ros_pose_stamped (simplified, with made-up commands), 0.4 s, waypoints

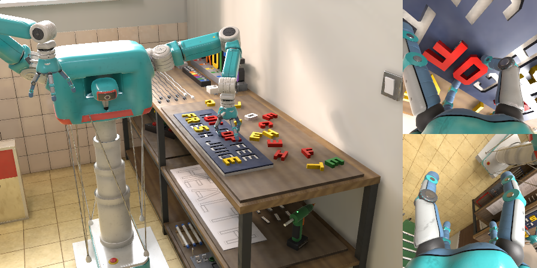R 359 -217 323, 0 0 -100, 0 100 0, 126, tips 0 -73 123, 72 0 123, 0 72 123, -72 0 123. L 337 472 43, 0 1 -100, 0 -100 -1, 57, tips 0 35 124, 98 0 106, 0 -35 124, -98 0 107. Base. Camera 2037 -255 844, -86 31 -40, 34 94 -2
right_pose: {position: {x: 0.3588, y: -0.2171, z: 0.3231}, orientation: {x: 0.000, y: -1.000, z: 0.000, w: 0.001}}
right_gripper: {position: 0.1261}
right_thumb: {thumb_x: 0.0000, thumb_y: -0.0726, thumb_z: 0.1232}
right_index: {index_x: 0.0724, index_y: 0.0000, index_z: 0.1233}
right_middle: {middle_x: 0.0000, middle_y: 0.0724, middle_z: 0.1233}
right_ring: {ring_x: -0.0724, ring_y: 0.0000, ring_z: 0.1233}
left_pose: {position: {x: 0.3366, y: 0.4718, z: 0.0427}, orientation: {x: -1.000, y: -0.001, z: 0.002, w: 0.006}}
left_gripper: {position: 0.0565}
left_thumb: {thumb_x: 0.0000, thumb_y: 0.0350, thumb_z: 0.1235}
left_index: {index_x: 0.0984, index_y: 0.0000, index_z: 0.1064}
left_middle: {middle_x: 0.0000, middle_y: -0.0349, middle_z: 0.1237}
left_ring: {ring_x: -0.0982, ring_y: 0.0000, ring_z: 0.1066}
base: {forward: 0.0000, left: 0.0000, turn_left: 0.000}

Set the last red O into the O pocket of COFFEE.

right_pose: {position: {x: 0.3588, y: -0.2171, z: 0.3232}, orientation: {x: 0.000, y: -1.000, z: 0.000, w: 0.000}}
left_pose: {position: {x: 0.3361, y: 0.4720, z: 0.0460}, orientation: {x: -1.000, y: -0.001, z: 0.002, w: 0.006}}
left_gripper: {position: 0.0640}
left_thumb: {thumb_x: 0.0000, thumb_y: 0.0393, thumb_z: 0.1235}
left_index: {index_x: 0.0985, index_y: 0.0000, index_z: 0.1064}
left_middle: {middle_x: 0.0000, middle_y: -0.0393, middle_z: 0.1238}
left_ring: {ring_x: -0.0983, ring_y: 0.0000, ring_z: 0.1065}
base: {forward: -0.0001, left: 0.0000, turn_left: 0.000}
